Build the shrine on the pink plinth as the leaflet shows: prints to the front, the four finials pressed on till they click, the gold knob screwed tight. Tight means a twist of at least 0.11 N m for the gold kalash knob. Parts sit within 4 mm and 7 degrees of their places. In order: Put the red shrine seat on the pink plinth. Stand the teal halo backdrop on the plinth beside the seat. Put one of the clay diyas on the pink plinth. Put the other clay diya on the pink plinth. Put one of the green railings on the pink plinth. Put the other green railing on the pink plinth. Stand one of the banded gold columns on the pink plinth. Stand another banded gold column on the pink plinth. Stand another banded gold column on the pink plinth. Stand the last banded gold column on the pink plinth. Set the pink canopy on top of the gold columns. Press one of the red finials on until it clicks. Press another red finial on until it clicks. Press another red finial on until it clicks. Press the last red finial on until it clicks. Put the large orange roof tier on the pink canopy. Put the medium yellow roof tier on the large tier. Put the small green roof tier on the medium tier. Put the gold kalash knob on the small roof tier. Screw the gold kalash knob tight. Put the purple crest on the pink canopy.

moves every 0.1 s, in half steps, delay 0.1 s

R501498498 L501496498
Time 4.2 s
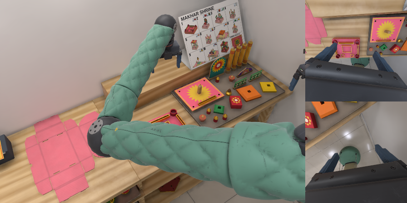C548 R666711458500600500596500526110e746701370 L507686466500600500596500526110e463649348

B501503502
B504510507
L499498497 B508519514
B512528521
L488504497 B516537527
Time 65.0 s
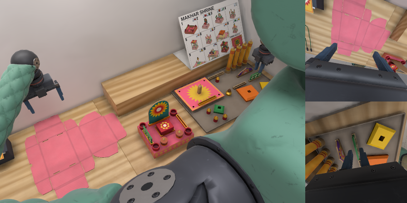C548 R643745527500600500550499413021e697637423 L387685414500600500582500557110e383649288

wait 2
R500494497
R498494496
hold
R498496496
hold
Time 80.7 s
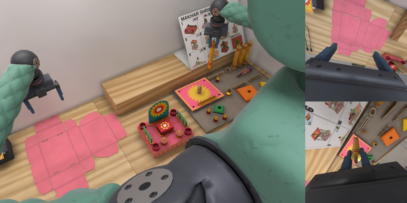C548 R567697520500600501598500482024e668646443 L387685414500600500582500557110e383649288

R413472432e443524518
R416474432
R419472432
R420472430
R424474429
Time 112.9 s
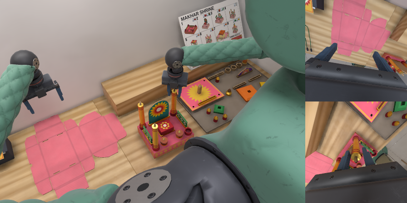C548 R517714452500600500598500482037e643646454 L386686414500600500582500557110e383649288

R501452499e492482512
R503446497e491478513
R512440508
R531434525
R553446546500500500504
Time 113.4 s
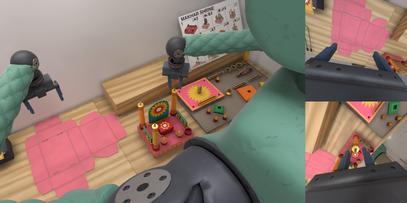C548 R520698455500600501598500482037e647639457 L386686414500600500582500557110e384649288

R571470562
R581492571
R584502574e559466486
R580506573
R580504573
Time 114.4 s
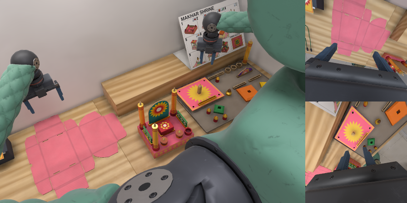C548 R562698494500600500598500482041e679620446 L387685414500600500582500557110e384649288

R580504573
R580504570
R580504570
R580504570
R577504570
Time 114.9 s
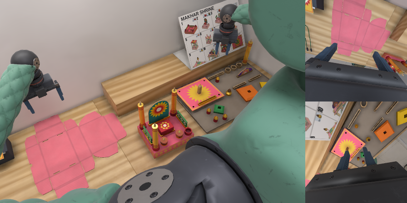C548 R582700512500600500598500482041e685616443 L387685414500600500582500557110e384649288

R580504573
R578504568e496496504
R580502570
R579502571
R579504571
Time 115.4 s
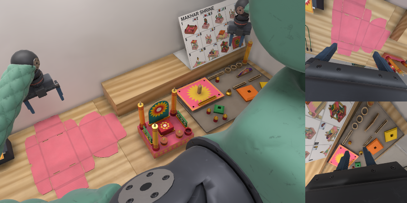C548 R606702534500600500598500482041e688613441 L387685414500600500582500557110e383649288

R579504571
R581502571
R581504571
R577508567
R568514562e453524528
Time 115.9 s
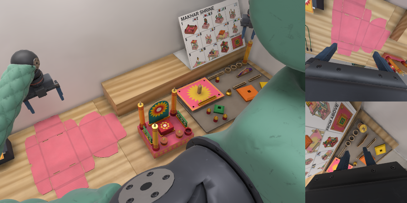C548 R628704554499600500598501482041e684616444 L387685414500600500582500557110e383649288

R550518546
R527518524
R513514506
R503504500
hold
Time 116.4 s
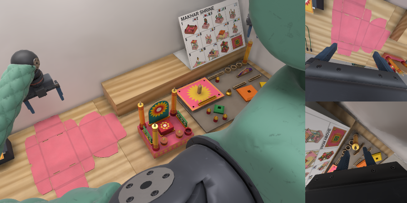C548 R636709561500600500598500482041e680618446 L387685414500600500582500557110e383649288

R498496496
hold
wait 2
R497494497
hold
hold
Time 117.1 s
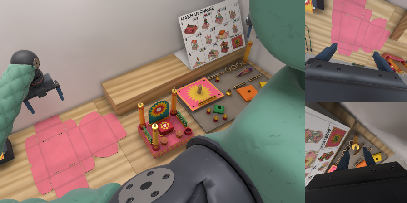C548 R635709561500600500598500482041e680618446 L387685414500600500582500557110e383649288

hold
R500506494
R497520494500498500500
R497538494
R500550497
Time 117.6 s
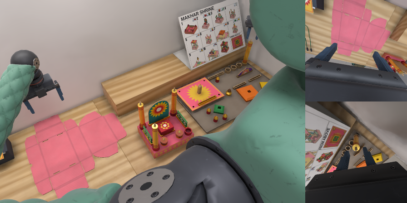C548 R635713561500600500599500483041e680620446 L387685414500600500582500557110e383649288

R503552497
R498544496
R500528497
R500512497
R501502496
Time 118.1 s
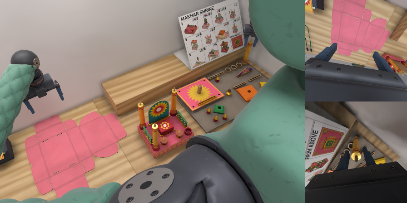C548 R635725561500600500599500483041e675626447 L387685414500600500582500557110e383649288

hold
hold
R498496496500500500460
hold
hold
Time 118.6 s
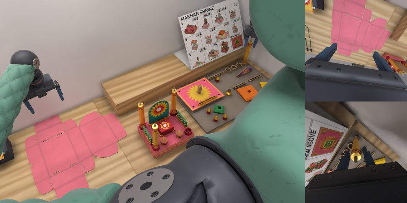C548 R635726561500600500599500483024e675626447 L387685414500600500582500557110e383649288

hold
R500494497
R500486497
R500474497
R500456497
R498442493e497482506
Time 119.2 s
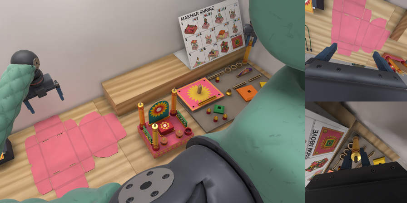C548 R635722561500600500599500483024e677624447 L387685414500600500582500557110e383649288

R490432472e514472499
R479430446
R469448421
R461468403
R455484397
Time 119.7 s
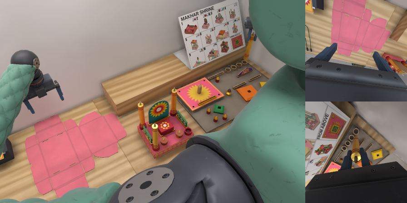C548 R630708548500600501599500483024e690613440 L387685414500600500582500557110e383649288

R453492400
R448496396
R448496396
R448494396
R445492396
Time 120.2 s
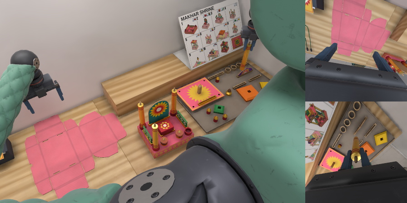C548 R618706525500600501599500483024e698608434 L387685414500600500582500557110e383649288

R444494398
R443494399
R444494404
R441494404e489510509
R439494407e485512513
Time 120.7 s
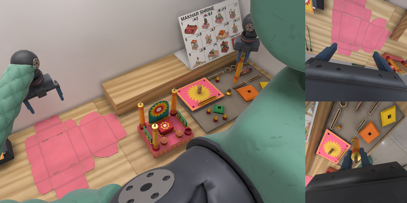C548 R603705498500600501599500483024e702605430 L387685414500600500582500557110e384649288

R436492407
R433494407
R436494410
R433492410
R429492411
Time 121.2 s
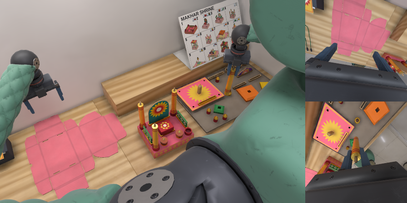C548 R584704471500600501599500483024e698609433 L387685414500600500582500557110e384649288

R429494414
R427494417
R425494419e442556534
R422494419e437556537
R420492419e427564536
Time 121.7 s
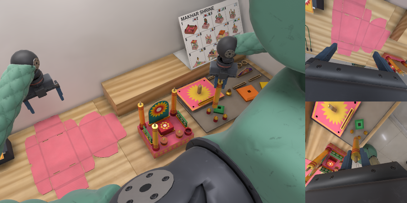C548 R564703449500600500599500483024e685622441 L387685414500600500582500557110e384649288

R421492423e421566534
R420494425e412566534
R417494425
R422500434
R429508444
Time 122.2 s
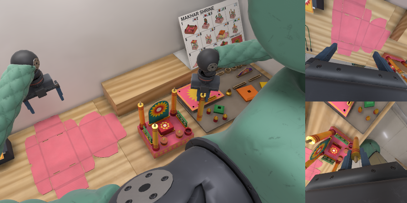C548 R542702429500600500599500483024e664639449 L387686414500600500582500557110e384649288

R453516460
R478518480
R495510493
hold
hold
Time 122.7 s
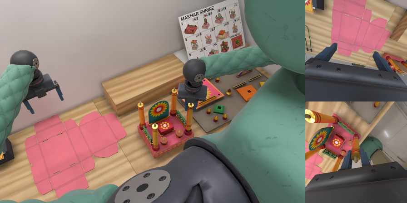C548 R533706422500600500599500483024e656646449 L386686414500600500582500557110e384649288

R501498499
hold
hold
R501498499
R503500500
hold
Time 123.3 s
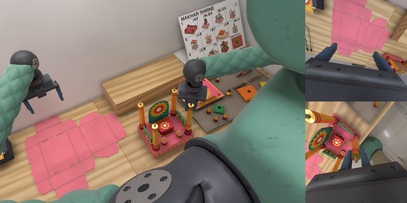C548 R533706422500600500599500483024e656646449 L386686414500600500582500557110e384649288

hold
hold
R503506497500502500500
R501514496
R500518497
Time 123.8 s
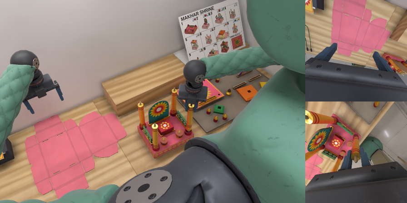C548 R533708422500600500598500482024e656647449 L386686414500600500582500557110e384649288

R501518499
R501518499e493504502
R503520497
R503518497
R501516499
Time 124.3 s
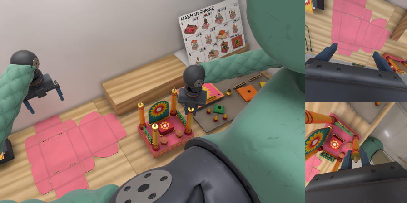C548 R533714422500600500598500482024e656648448 L386686414500600500582500557110e384649288

hold
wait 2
R501500499
R501500499499500501515
R501500499499500501513
hold
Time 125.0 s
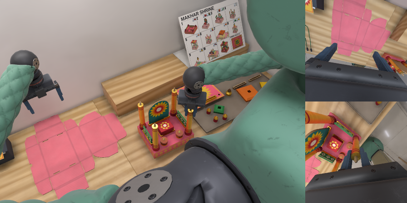C548 R533715422500600500598500482024e656648448 L386686414500600500582500557110e384649288

hold
hold
hold
R503494497
R503488497
R501476499
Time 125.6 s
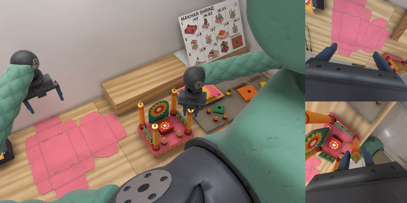C548 R533715422500600499598500482037e657648448 L386686414500600500582500557110e384649288

R501460499
R501450499
R500446497
R505446513501496499500
R513454539500490500500e509462514
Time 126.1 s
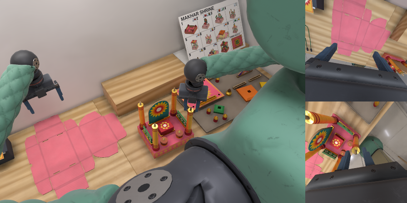C548 R533703423499600500598500482037e657644450 L386686414500600500582500557110e384649288

R520476564500482500495
R525506579500476500500
R528528585500474500500
R530538586500476500505
R530542589501478501500
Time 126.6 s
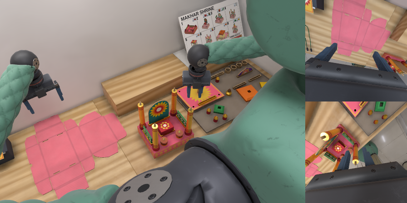C548 R539703442500600499600500502037e666635449 L386685414500600500582500557110e384649288

R527542586501478501514
R528542588501476499500
R528542588501476499486e496494504
R527542589501476501500e493496505
R527542589501478501500e490502505
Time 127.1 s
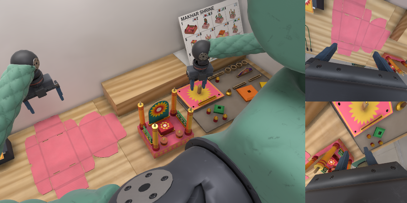C548 R547716467500600499597500524046e669632449 L387685414500600500582500557110e384649288

R528544585501478501500e483508506
R525542582503476500500
R524540575501476499500
R522542565500480500500
R515540549501486501500
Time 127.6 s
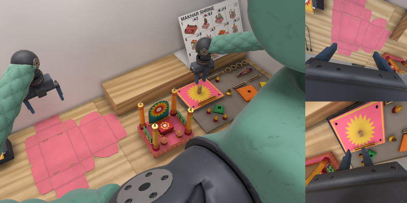C548 R554728490500600499590500544032e667633449 L387685414500600500582500557110e384649288

R510532525503492500500
R503518508
hold
hold
R500496497500500500500
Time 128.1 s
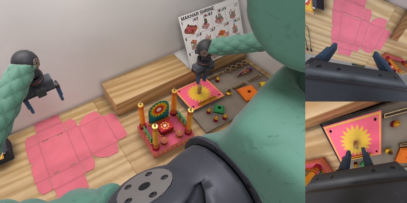C548 R556735496500600500587500549032e666635449 L387685414500600500582500557110e383649288

hold
hold
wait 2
R498494496
hold
R498496496
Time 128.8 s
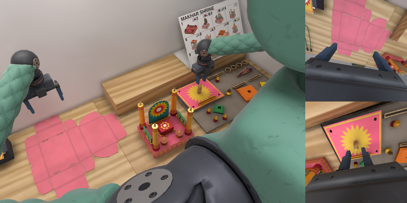C548 R555734496500600500587500549032e666635449 L387685414500600500582500557110e383649288

hold
hold
R500506497
R501520499
R500542497501498499500
R500558497
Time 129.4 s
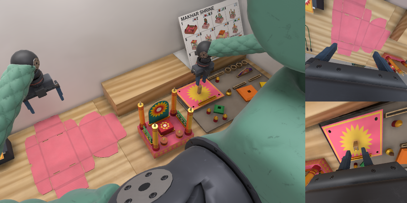C548 R555740496500600500587500550032e664637449 L387685414500600500582500557110e383649288

R500558497501500501500e470528503
R500550497
R500532497
R500516497
R501504499
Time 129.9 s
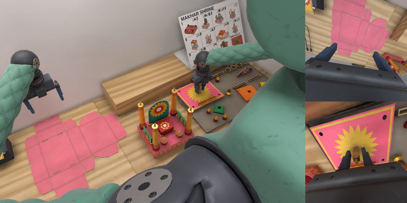C548 R555752496500600500587500550032e661642449 L387685414500600500582500557110e383649288

hold
R500496497500500500468
hold
hold
hold
